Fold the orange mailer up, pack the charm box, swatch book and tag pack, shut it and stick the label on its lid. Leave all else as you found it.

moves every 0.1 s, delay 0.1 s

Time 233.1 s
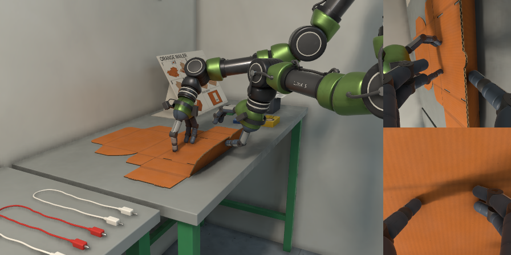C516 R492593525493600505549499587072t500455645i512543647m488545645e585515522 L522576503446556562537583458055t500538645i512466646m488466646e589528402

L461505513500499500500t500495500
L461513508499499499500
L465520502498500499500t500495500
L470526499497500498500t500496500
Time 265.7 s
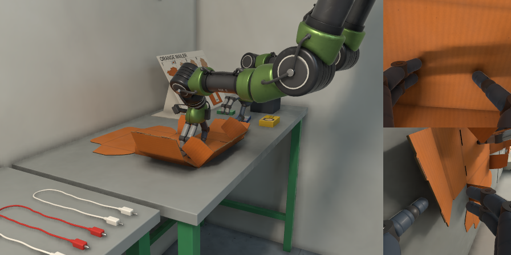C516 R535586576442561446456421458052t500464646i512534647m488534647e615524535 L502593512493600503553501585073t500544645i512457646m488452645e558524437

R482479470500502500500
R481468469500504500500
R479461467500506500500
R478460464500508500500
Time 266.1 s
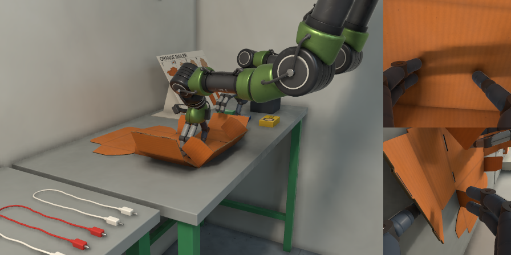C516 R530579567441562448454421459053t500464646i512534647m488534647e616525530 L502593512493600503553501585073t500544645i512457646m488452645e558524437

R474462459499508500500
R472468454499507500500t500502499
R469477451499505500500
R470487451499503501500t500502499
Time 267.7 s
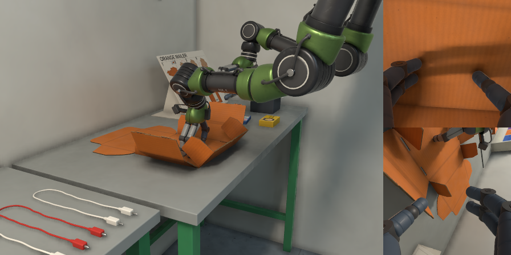C516 R528556565433561459448421468053t500464646i512534647m488534647e619527526 L502593512493600503553501585073t500544645i512457646m488452645e558524437

hold
hold
hold
R489498499492522500500t500504500i500496500m500496500
R479495498484543499500t500508500i500493500m500494500
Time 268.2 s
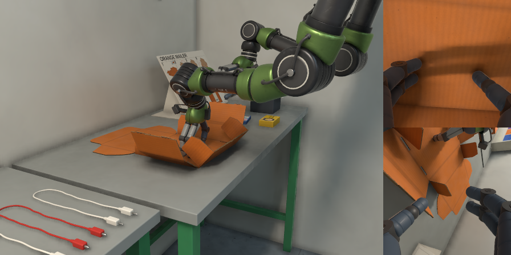C516 R528556565432561460447421469052t500464646i512534647m488534647e619527526 L502593512493600503553501585073t500544645i512457646m488452645e558524437

R471494496478558497500t500508498i500494499m500494499
R469493496475563495500t500503500i500497500m500497500
R468494496472564492500t500504500i500495500m500495500
R468496496470564490500t500503501
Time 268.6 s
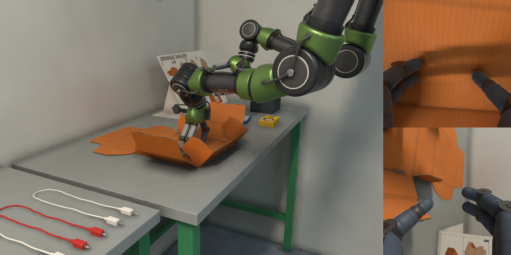C516 R518553565419558494442422526040t500472645i512528646m488528646e620527523 L502593512493600503553501585073t500544645i512457646m488452645e558524437

R467498496469563487500t500502500i500498500m500499500
R466501495467561485500t500513496i500490498m500490498
R465503494466560482500t500501500i500499500m500499500
R464505494465559480500t500506499i500495499m500495499
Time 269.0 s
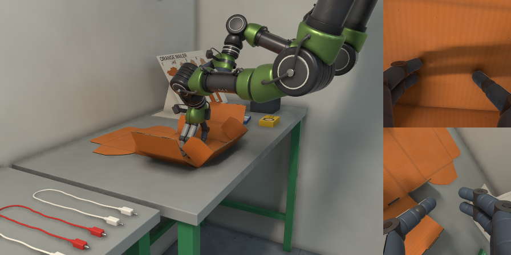C516 R507553565437573525474449582026t500479644i512522646m488522646e612526525 L502593512493600503553501585073t500544645i512457646m488452645e558524437

R465506495465557477500t500495502i500503501m500503501
R466507495465554475500
R470513496467548475500
R475521497472540478500
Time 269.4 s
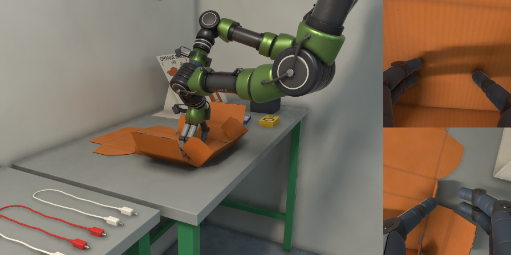C516 R495556563476595520526487596029t500476645i512523647m488523646e593517532 L502593512493600503553501585073t500544645i512457646m488452645e558524437

R484534498481526485500
R493543499
R499535499496505498500
R501520500
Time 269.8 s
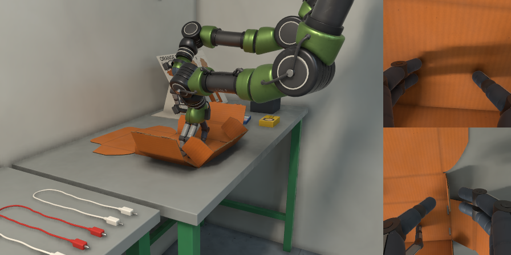C516 R491567562496600503552500586031t500476646i512524647m488524646e580507538 L502593512494600503553501585073t500544645i512457646m488452645e558524437

R500507500
hold
hold
hold
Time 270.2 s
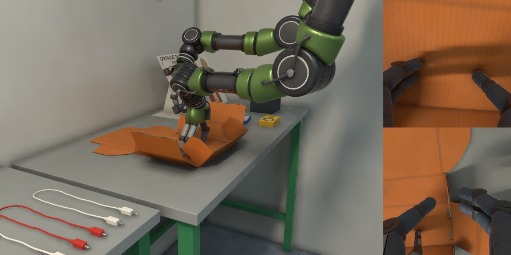C516 R491570562495600502552500585031t500476646i512524647m488524646e580507538 L502593512493600503553501585073t500544645i512457646m488452645e558524437

R500510500t500505500i500495500m500495500 L503514496
R500520500 L502515496
R500527500t500505500i500495500 L501516496
R500529500t500505500i500495500m500495500 L501517496
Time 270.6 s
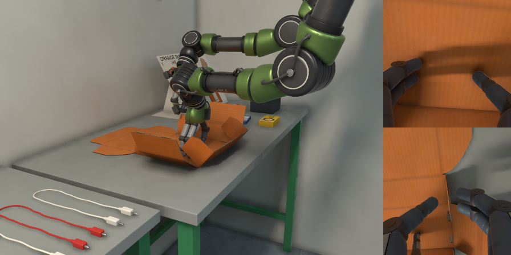C516 R491574562495600502552500585023t500480646i512520647m488520646e579507538 L502593512493600503553501585073t500545645i512457646m488452645e558524437

R499530500t500505500i500495500m500495500 L501518497
R499529500t500505500i500495500m500495500
R499521500t500505500i500495500m500495500
Rt500505500i500495500m500495500
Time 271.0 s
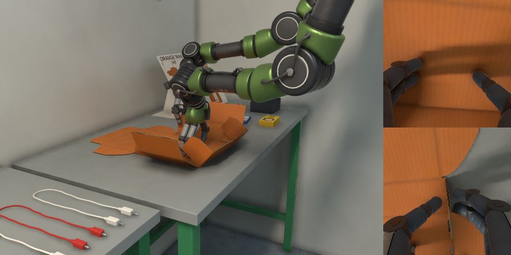C516 R491584561495600502552500585012t500485646i512515647m488515646e577504540 L502593512494600503553500585073t500545645i512457646m488452645e558524437

Rt500505500i500495500m500495500
Rt500505500i500495500m500495500
Rt500505500i500494500m500495500
R501500500t500505500i500494500m500495500
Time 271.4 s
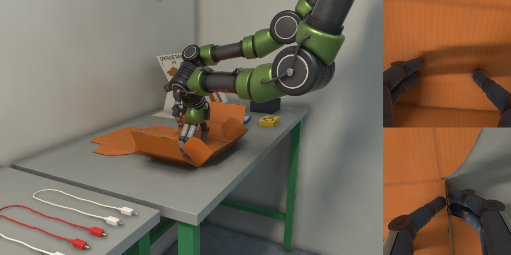C516 R491585562495600503552500585001t500491646i512509647m488510647e576503540 L502593512494600503553500585073t500545645i512457646m488452645e557524437

R505495497501500501500t500502499i500498499m500499499
R512490493502500503500t500509495i500493496m500494497
R518487488506500510500t500517490i500487493m500488494
R523487485511500517500t500522487i500483491m500483492
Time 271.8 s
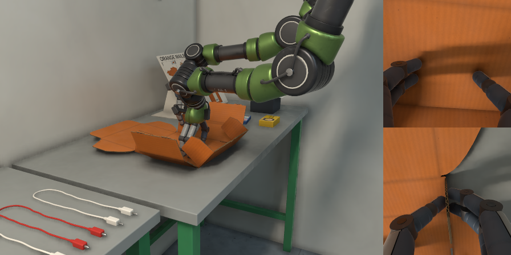C516 R493583560493600504552500585000t500492645i512508647m488508647e580507538 L502593512494600503553500585073t500545645i512457646m488452645e558524437

R527490483516500526500t500520488
R530494481519500531500
R531498480520500532500
R531503480518500530500m500483491
